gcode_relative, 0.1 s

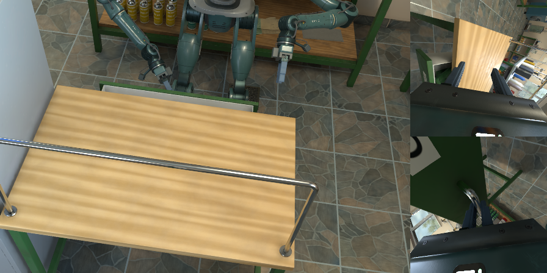R 423 -153 696, 67 58 -47, -57 -1 -82, 12. L 502 264 947, 76 -1 -65, 65 0 76, 60. Base. Camera 1798 42 2210, -61 -2 -79, -12 99 7

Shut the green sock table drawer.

T1 G91 G1 X5.4 Y0.0 Z0.0 A0.0 B0.0 C0.0 S0.0
